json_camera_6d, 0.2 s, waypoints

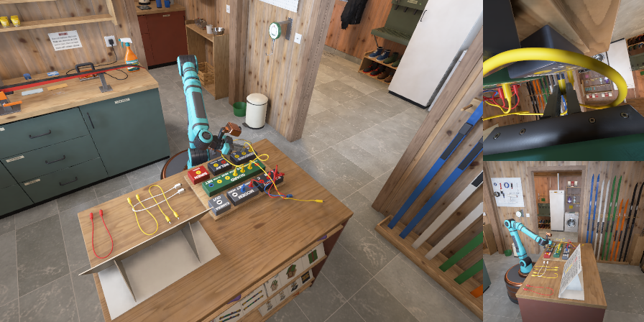R 6 -68 1394, 89 17 42, -21 -67 71, 12. Base. Camera 979, 4 -74 -67
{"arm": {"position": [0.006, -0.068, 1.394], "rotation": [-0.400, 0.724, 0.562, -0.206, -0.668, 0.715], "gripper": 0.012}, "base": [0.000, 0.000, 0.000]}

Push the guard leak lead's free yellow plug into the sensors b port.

{"arm": {"position": [0.005, -0.059, 1.402], "rotation": [-0.401, 0.723, 0.562, -0.206, -0.669, 0.714], "gripper": 0.000}, "base": [0.000, 0.000, 0.000]}
